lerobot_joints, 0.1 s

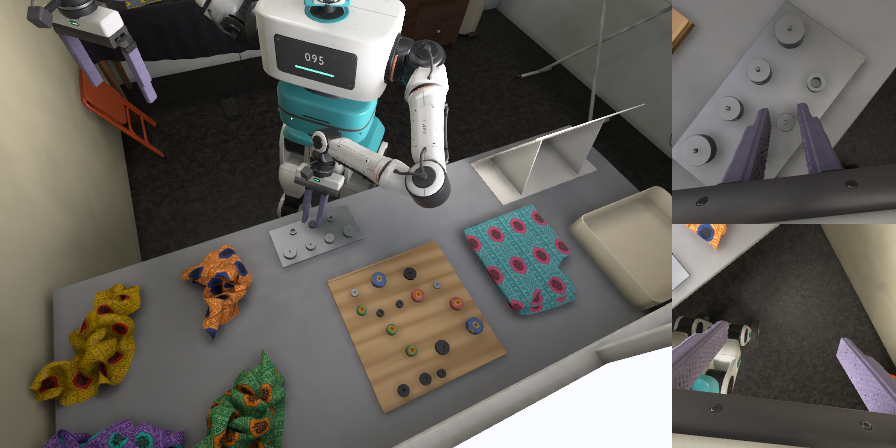R joints -12 131 32 96 -48 98 -155, 385 -356 424, 0 0 -100, 0 -100 0, 128. L joints 77 21 -113 131 -140 88 116, 335 62 43, 41 -1 -91, -3 -100 0, 32. Torso joints 382. Base. Camera 858 283 954, -50 -14 -85, -34 94 5
{"right_j1.pos": -12.4, "right_j2.pos": 130.8, "right_j3.pos": 31.9, "right_j4.pos": 96.2, "right_j5.pos": -48.5, "right_j6.pos": 98.0, "right_j7.pos": -154.6, "right_grip.pos": 100, "left_j1.pos": 76.8, "left_j2.pos": 21.2, "left_j3.pos": -113.2, "left_j4.pos": 130.5, "left_j5.pos": -140.2, "left_j6.pos": 88.1, "left_j7.pos": 116.2, "left_grip.pos": 25, "t1.pos": 382.2, "forward.pos": 0.0, "left.pos": 0.0, "turn_left.pos": 0.0}

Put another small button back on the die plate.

{"right_j1.pos": -12.5, "right_j2.pos": 130.7, "right_j3.pos": 31.9, "right_j4.pos": 96.3, "right_j5.pos": -48.5, "right_j6.pos": 97.9, "right_j7.pos": -154.5, "right_grip.pos": 100, "left_j1.pos": 79.9, "left_j2.pos": 22.9, "left_j3.pos": -110.4, "left_j4.pos": 133.1, "left_j5.pos": -135.9, "left_j6.pos": 89.1, "left_j7.pos": 114.9, "left_grip.pos": 25, "t1.pos": 382.7, "forward.pos": 0.0, "left.pos": 0.0, "turn_left.pos": 0.0}
